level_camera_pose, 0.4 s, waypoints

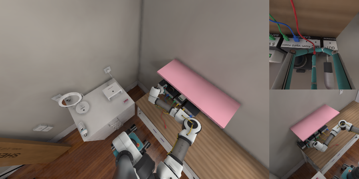R 342 919 493, 57 68 47, -34 -33 88, 13, tips 0 -6 199, 8 6 200, -20 11 199. Base. Camera 1759, 0 89 46, 100 0 0
R585730373557568547466467588013t500500500i500500500m500500500 B500500500

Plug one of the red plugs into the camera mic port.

R582729370557569545467468589000t500506498i495491497
